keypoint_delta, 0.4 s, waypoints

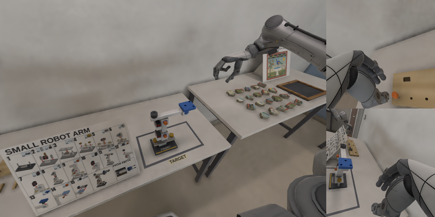R 308 281 559, -23 96 -14, -93 -18 31, 38, tips 14 23 134, 25 78 135, 7 77 136, -11 43 72. L -793 499 228, -3 100 3, 78 4 -63, 26, tips 15 -29 134, 26 -72 135, 7 -72 135, -11 -43 72. Base. Camera 633, 0 66 75, 100 0 0

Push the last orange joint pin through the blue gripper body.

R500500500496500502504501499t500499500m500501500r500500499 L500517500496500502503501496t500500501i500501500m500501500r500500500 B501500500
